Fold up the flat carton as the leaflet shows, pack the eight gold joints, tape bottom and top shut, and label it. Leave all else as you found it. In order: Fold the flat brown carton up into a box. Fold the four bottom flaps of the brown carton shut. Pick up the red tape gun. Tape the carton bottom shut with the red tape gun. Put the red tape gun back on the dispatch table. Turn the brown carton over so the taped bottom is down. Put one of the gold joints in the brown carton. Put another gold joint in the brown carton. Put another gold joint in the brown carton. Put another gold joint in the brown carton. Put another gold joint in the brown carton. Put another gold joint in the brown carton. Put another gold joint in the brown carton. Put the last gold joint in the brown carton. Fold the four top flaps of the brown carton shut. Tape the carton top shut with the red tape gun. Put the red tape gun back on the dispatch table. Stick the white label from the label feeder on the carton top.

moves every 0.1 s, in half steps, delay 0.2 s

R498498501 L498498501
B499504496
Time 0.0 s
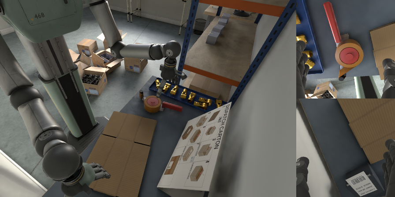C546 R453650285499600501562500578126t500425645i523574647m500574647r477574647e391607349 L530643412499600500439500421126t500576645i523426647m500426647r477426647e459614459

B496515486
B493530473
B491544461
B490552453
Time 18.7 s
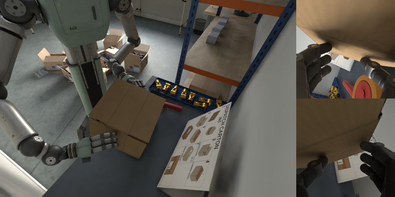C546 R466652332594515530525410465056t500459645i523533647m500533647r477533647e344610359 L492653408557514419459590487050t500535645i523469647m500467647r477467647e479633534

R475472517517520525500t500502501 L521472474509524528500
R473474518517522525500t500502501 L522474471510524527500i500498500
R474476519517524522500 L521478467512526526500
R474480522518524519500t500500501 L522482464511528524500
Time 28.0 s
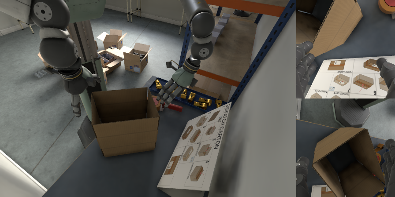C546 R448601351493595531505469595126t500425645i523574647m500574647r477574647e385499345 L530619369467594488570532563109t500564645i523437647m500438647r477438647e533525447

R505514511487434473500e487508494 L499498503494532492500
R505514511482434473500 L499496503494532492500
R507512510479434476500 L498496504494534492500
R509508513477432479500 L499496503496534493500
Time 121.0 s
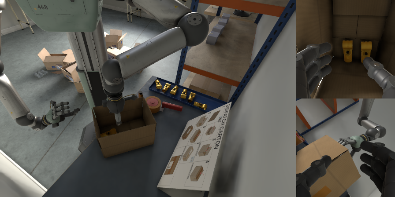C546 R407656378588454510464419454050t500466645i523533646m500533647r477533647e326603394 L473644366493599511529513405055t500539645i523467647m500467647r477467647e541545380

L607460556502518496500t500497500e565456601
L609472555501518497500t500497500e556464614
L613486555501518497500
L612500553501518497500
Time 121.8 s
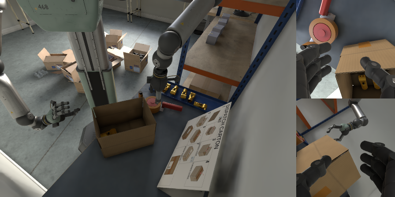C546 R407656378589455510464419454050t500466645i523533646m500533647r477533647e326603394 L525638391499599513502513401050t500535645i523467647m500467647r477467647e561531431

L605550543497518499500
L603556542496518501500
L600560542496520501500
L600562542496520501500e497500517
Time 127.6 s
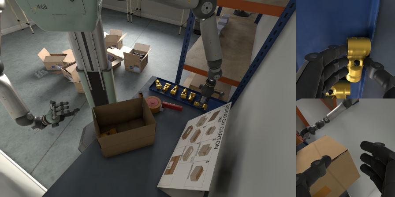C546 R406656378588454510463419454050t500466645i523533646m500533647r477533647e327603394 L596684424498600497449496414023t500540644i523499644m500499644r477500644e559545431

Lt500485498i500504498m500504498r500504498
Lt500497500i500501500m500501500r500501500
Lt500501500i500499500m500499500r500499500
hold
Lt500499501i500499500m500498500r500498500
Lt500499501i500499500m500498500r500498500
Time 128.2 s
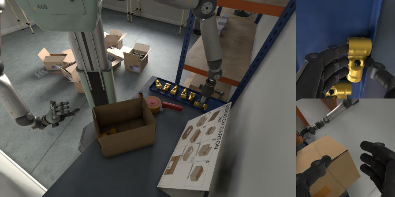C546 R406656378588454510464419454050t500466645i523533646m500533647r477533647e327603393 L597684424499600497449497414027t500543643i523498645m500499644r477500644e559545431

Lt500501501i500496500m500496500r500496500
Lt500502502i500491501m500490501r500491501
Lt500502502i500487501m500487502r500487502
Lt500502503i500485501m500485502r500485502
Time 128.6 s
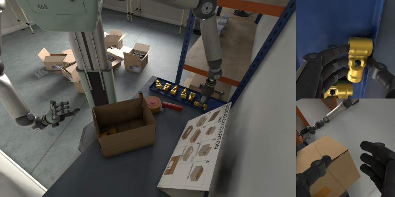C546 R406656378588454510464419454050t500466645i523533646m500533647r477533647e327603393 L597684425499600497449497414034t500545643i523494645m500494645r477496644e559545431

Li500486501m500486501r500485501
Lt500501503i500487501m500487501r500486501
Lr500490500
Lm500495500r500494500
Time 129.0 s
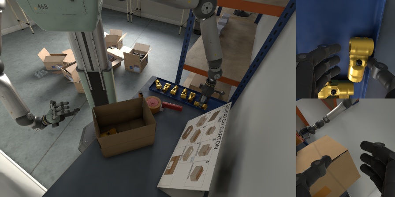C546 R406656378588454510464419454050t500466645i523533646m500533647r477533647e327603393 L597684425499600497449497414050t500547644i523479646m500479646r477480646e559545431

Lt500501502
hold
Lt500503501i500501500m500501500r500501500
Lt500502500i500505500m500505500r500505500
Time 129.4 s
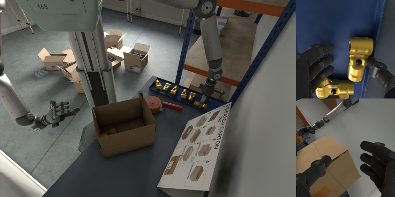C546 R406656378588454510464419454050t500466645i523533646m500533647r477533647e327603393 L597683425499600497449497414057t500547645i523473647m500472647r477473647e559544431

hold
Li500505500m500505500r500505500
Li500505500m500505500r500505500
Li500505500m500505500r500505500
Li500505500m500505500r500505500
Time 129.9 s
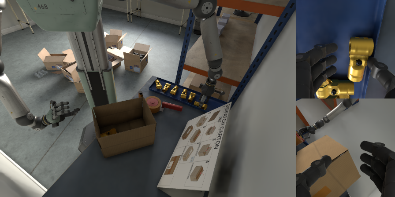C546 R406656378588454510464419454050t500466645i523533646m500533647r477533647e327603393 L597684425499600497449497414050t500547644i523480647m500479647r477479647e559545431

Li500505500m500505500r500505500
Li500505500m500505500r500505500
Li500505500m500505500r500505500
Li500505500m500505500r500505500
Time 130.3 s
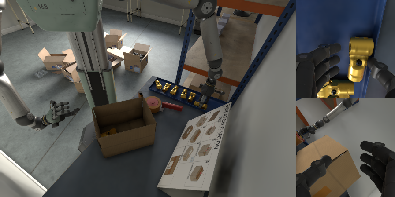C546 R406656378588454510464419454050t500466645i523533646m500533647r477533647e327603393 L597684425499600497449497414046t500547644i523485647m500484647r477484647e559545431

Li500506500m500505500r500505500
Li500506500m500505500r500505500
Li500506500m500505500r500505500
Li500505500m500505500r500505500
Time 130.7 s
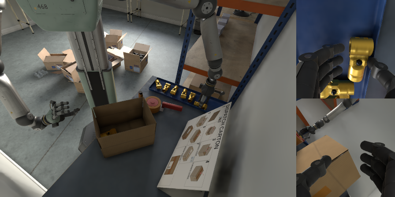C546 R406656378588454510464419454050t500466645i523533646m500533647r477533647e327603393 L597684425499600497449497414040t500547644i523491647m500490647r477490647e559545431

Lt500497501i500501500m500501500r500501500
Lt500491500i500503498m500502498r500502498
Lt500483500i500506497m500505497r500505497
Lt500476498i500509495m500509496r500508496
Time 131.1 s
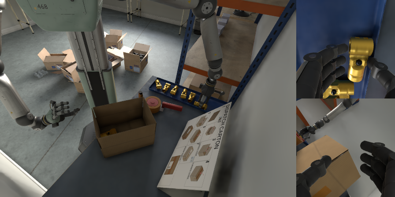C546 R406656378588454510464419454050t500466645i523533646m500533647r477533647e327603393 L597684425499600497449497414035t500546644i523495647m500493646r477494646e559545431

Lr500507497
hold
Lt500479497i500508498m500508498r500507498
hold
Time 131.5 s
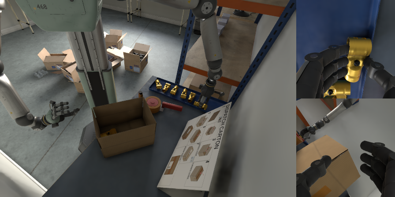C546 R406656378588454510463419454050t500466645i523533646m500533647r477533647e327603393 L596684424498600497449496414024t500540644i523500644m500498644r477499644e559545431

hold
hold
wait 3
L501508509
L502498511
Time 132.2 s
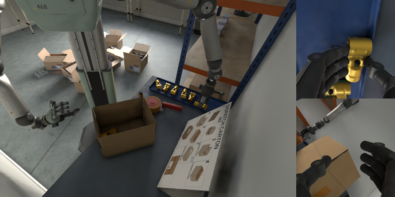C546 R406656378588454510463419454050t500466645i523533646m500533647r477533647e327603394 L596684424499600497449496414023t500540644i523502645m500499645r477500644e559545431

L503494515
L504490517
L504482517
L501480512t500482496i500507497m500508497r500507498
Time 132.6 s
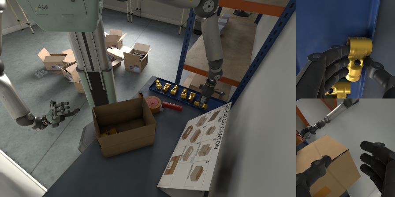C546 R407656378589455510464419454050t500466645i523533646m500533647r477533647e326603394 L597682425499600499449499414014t500533644i523504644m500502644r477502643e560542432

L501486504
hold
hold
hold
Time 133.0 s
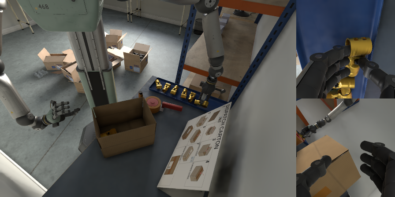C546 R407656378589455510464419454050t500466645i523533646m500533647r477533647e327603394 L597680427500600500449500414013t500531644i523507643m500500645r477504644e560540434

L497498502
hold
L502500506
L511502512
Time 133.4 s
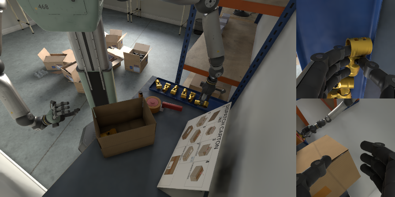C546 R407656378589455510464419454050t500466645i523533646m500533647r477533647e327603393 L597680426500600500449500414013t500531644i523507643m500500645r477504644e560540434

L515508516
L515514516
L509514513
hold
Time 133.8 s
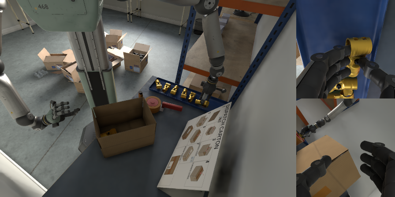C546 R407656378588455510464419454050t500466645i523533646m500533647r477533647e327603394 L600681428499600500449500414013t500532644i523505644m500501645r477505643e559543432

hold
hold
Li500506496
Lt500487497i500496499m500498499r500495501
Lt500495499i500477502m500485501r500479503
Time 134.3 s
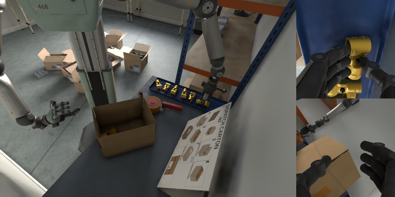C546 R407656378588455510464419454050t500466645i523533646m500533647r477533647e327603394 L601682429499600500449499414013t500533644i523504645m500502645r477504643e559544432

Lt500502501i500466502m500472502r500466504
Lt500505501i500470501m500475501r500473502
Lt500508502i500480500m500478501r500480501
Lt500507502i500491500
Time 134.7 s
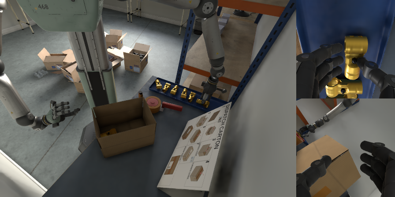C546 R407656378588455510464419454050t500466645i523533646m500533647r477533647e327603393 L601682430500600500449500414037t500531644i523472647m500477647r477475647e559544432

L497502499t500506501i500497500m500493500r500494500
hold
hold
hold
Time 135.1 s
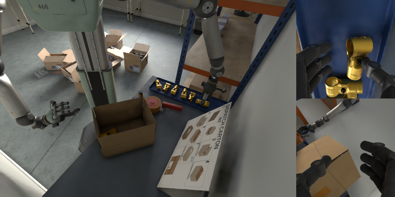C546 R407656378588455510464419454050t500466645i523533646m500533647r477533647e327603393 L601682430500600500449500414052t500537645i523467647m500467647r477467647e559544432

hold
Lt500500501
L496500498t500499501
L491496489
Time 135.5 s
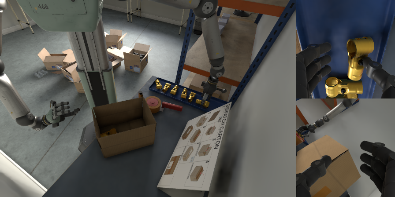C546 R407656378588455510464419454050t500466645i523533646m500533647r477533647e327603393 L601682430500600500449500414053t500538645i523467647m500467647r477467647e559544432

L488498482t500497500
L488504479
L488512486t500498499
L493518493
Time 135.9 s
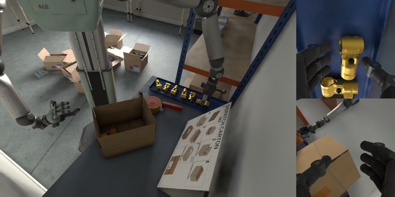C546 R407656378589455510464419454050t500466645i523533646m500533647r477533647e327603394 L599683426500600500449500414051t500536646i523467647m500467647r477467647e559544431

L497518499
hold
L498500501
hold
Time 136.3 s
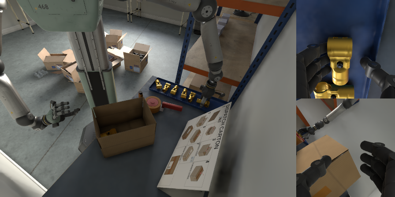C546 R407656378589455510464419454050t500466645i523533646m500533647r477533647e327603393 L598686425500600500449500414050t500535645i523467647m500467647r477467647e559547429

hold
L503498508500494500500t500497500i500503500m500503500r500503500
L506498513500490500500t500495500i500506500m500505500r500505500
L503498512m500505500r500505500
Lt500495500i500506500m500505500r500505500
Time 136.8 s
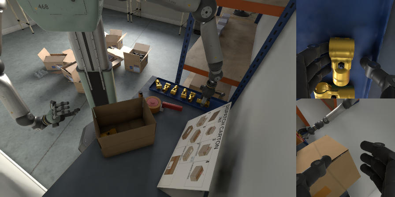C546 R407656378589455510464419454050t500466645i523533646m500533647r477533647e327603393 L599686427500600500452500412047t500533645i523469647m500469647r477469647e558548430

L498498501t500495500i500506500m500505500r500505500
Lt500495500i500506500m500505500r500505500
Lt500495500i500506500m500505500r500505500
Lt500495500i500506500m500505500r500505500
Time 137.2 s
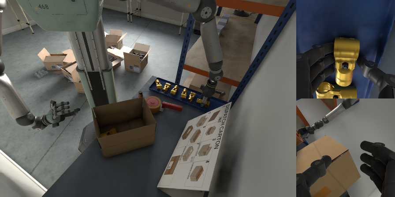C546 R407656378589455510464419454050t500466645i523533646m500533647r477533647e327603394 L600686427500600500453500412035t500528645i523477647m500475647r477475647e558548430

Lt500495500i500506500m500505500r500506500
Lt500499500i500506500m500501500r500506500
Lt500498499i500502499m500501499r500501499
Lt500489496i500505498m500505498r500504498
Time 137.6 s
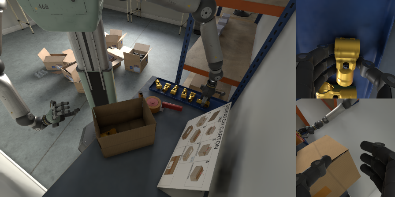C546 R407656378589455510464419454050t500466645i523533646m500533647r477533647e327603393 L600686427500600500453500412029t500525645i523482647m500478647r477479647e558548430

Lt500480493i500508496m500509497r500508497
Lt500477491i500511496m500511497r500511496
Lt500479492i500512496
Lm500512496r500512496
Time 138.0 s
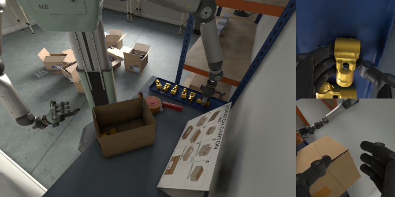C546 R407656378589455510464419454050t500466645i523533646m500533647r477533647e327603393 L600686427500600500453500412026t500523644i523482647m500479646r477479647e558548430

Li500513495
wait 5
L498488501
L498476501
L498452501
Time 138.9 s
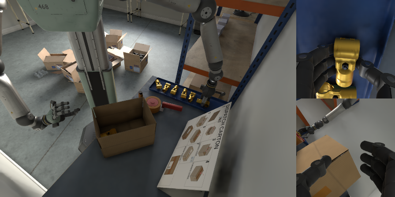C546 R407656378589455510464419454050t500466645i523533646m500533647r477533647e327603393 L600686427500600500453500412026t500522644i523482647m500479646r477479647e559547430

L492434498
L454438478501502504500
L414452454499504510500
L396452441498506511500
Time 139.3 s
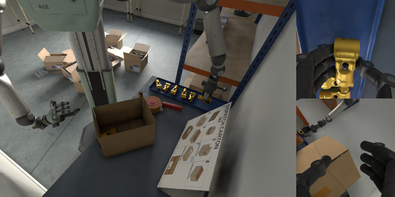C546 R407656378588455510464419454050t500466645i523533646m500533647r477533647e327603393 L593674423498600500452499412026t500522644i523482647m500479646r477479647e560535437

L396448444499506510500
L399444449498506508500
L399442449498506508500
L399440452500504507500
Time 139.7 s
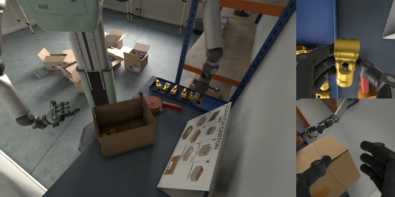C546 R407656378588455510464419454050t500466645i523533646m500533647r477533647e327603393 L571662411491600499448495415026t500522644i523482647m500479646r477479647e560526445

L401440453500502507500
L400438451499498506500e497492517
L399440452501492504500e498500511
L396442451499482503500
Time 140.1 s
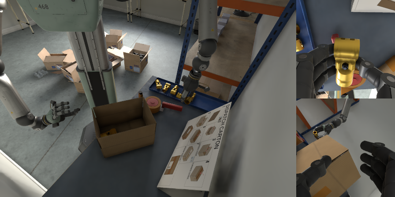C546 R407656378588455510464419454050t500466645i523533646m500533647r477533647e327603393 L552651401488599499448493415026t500522644i523482647m500479646r477479647e559521449

L397446453498472501500
L395448450498466501500
L392456449499464498500
L391464448499462496500
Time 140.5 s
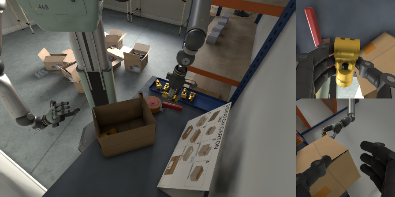C546 R407656378588455510464419454050t500466645i523533646m500533647r477533647e326603394 L529639389487599495465491407026t500522644i523482647m500479646r477479647e559523448

L390472446499460496500
L389486444498458497500
L390500443498456494500e484568357
L392516442497456492500e463570335
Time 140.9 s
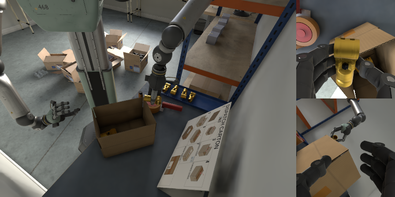C546 R407656378589455510464419454050t500466645i523533646m500533647r477533647e326603394 L503634375493599491498491400026t500522644i523482647m500479646r477479647e561533428

L395530443496458493500e436570334
L397548446496460493500e415558336
L411564449497468492500e407550360
L447592460497482495500e431554425
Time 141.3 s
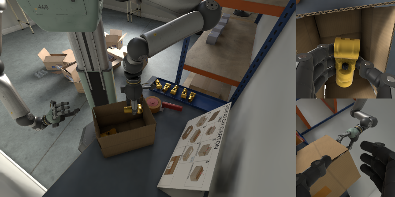C546 R407656378589455510464419454050t500466645i523533646m500533647r477533647e326603394 L481643361502599487527487404026t500522644i523482647m500479646r477479647e548548393

L487620480e469558489
L507632488
L511626491
L506606494
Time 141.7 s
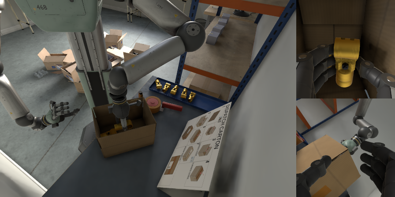C546 R406656378588454510464419454050t500466645i523533646m500533647r477533647e326603394 L477665356505599487531486406026t500522644i523482647m500479646r477479647e538560384

L502582496
L500550500
L499526503t500482494i500513495
L499510503
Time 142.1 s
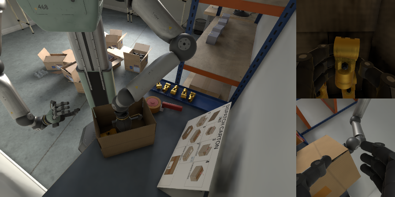C546 R407656378589455510464419454050t500466645i523533646m500533647r477533647e326603394 L478684355505599487531486406025t500521644i523485646m500479646r477482646e534569385

Lt500487496i500505499m500511498r500506499
Li500507498r500504500
Lt500491497i500508498m500507499
Lt500490496i500509498m500508498r500503500
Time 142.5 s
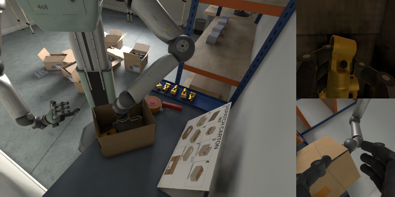C546 R407656378588454510464419454050t500466645i523533646m500533647r477533647e326603394 L478686355504599487531486406007t500511642i523492643m500487645r477492643e533569385

Lt500489496m500508498r500503500
Lt500494498i500504499m500504499r500501500
Lt500500499i500500499m500499500r500499500
Lt500500499i500499499r500497500
Lt500500499i500498500m500499500
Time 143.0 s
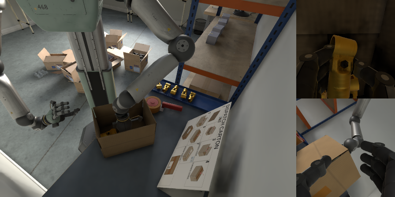C546 R407656378588454510464419454050t500466645i523533646m500533647r477533647e326603394 L478685355504599487531486406007t500512643i523493644m500487645r477495643e533569385

Lt500501500i500498500m500499500r500497500
Li500498500m500498500
Lt500505500i500493501m500495500r500494501
Lt500513501i500484502m500489500r500487502
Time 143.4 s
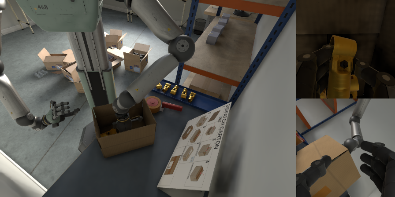C546 R407656378588454510464419454050t500466645i523533646m500533647r477533647e326603394 L478686355504599487531486406011t500513642i523491643m500485645r477491643e533569385

Lt500516502i500478503m500484501r500483503
Lt500516502i500474502m500480500r500483502
Lt500512502i500476501m500482500r500487502
Lt500508501i500481500m500487499r500492501
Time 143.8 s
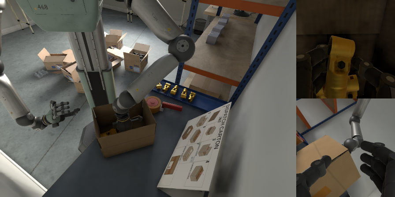C546 R407656378588454510464419454050t500466645i523533646m500533647r477533647e326603394 L478686355504599487531486406041t500527644i523473646m500468646r477476646e533569385

Li500492500m500497500r500495500
Li500506501m500506501r500498500
Li500510501m500509501
hold
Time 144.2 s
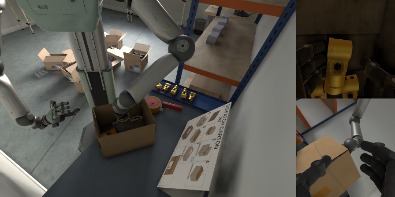C546 R407656378588454510464419454050t500466645i523533646m500533647r477533647e326603394 L478686355504599487531486406058t500534645i523457646m500458646r477467647e533569385

Li500505500m500504500
Lm500503500
Lm500503500
Lr500501499
